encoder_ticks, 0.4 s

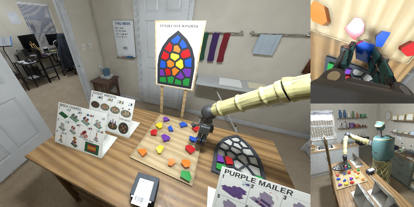R joints 124 39 26 107 -69 -46 -23, 711 -306 960, 0 1 -100, 93 -38 0, 45. Torso joints 758. Base. Head 0 33. Camera 139 -1 1627, 83 0 -55, 0 -100 0
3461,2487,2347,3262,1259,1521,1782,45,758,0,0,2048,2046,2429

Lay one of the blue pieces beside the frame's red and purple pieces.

3460,2564,2361,3266,1211,1483,1385,35,759,0,0,2048,2048,2429
